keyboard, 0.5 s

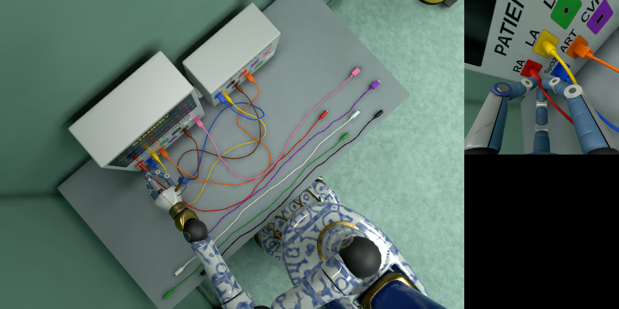R -277 1170 20, -64 31 70, 21 95 -23, 6, tips 0 -15 147, 8 4 148, -8 5 147. Base. Camera 1274, 0 100 8, 100 0 0

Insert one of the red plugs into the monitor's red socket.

> a4 r5 w5 z5 thumb 0 21 -12 index -24 -14 -20 middle 25 -14 -21
